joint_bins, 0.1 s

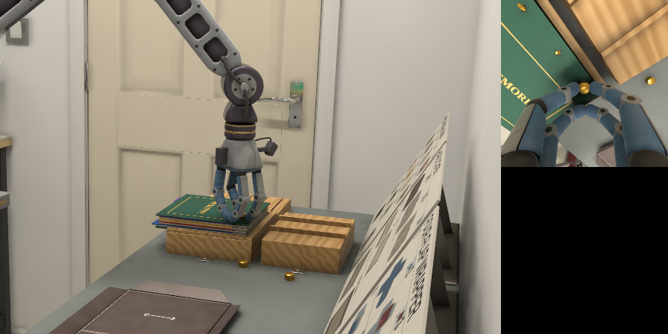R joints 67 43 98 0 39 57, 485 -543 908, 0 0 -100, -56 -83 0, 12, tips 19 -14 146, 18 14 147, -18 7 143, -18 -5 143. Torso joints 461. Camera -889 -939 1304, 94 26 -21, 27 -96 4

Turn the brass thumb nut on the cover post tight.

126 128 128 127 128 177 0 128 128 128 128 128 128 128 128 128 128 128 128 128
